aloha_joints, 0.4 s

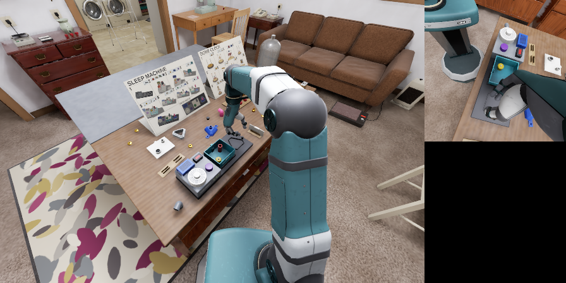R joints -18 30 81 82 -102, 534 115 140, 12 -58 -81, -53 65 -55, 25, tips 15 27 124, 21 67 125, 4 68 125. Torso joints 485. Base. Head 7 50. Camera 17 182 653, 64 8 -76, 12 -99 0
[-0.312, 0.531, 1.417, 1.428, -1.783, 0.26, 0.015, 0.027, 0.124, 0.021, 0.067, 0.125, 0.004, 0.068, 0.125, 0.485, 0.000, 0.000, 0.000, 0.118, 0.865]

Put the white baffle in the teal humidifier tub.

[-0.243, 0.441, 1.484, 1.265, -1.327, 0.21, 0.015, 0.030, 0.123, 0.021, 0.063, 0.125, 0.004, 0.065, 0.125, 0.485, 0.000, 0.000, 0.000, 0.120, 0.865]
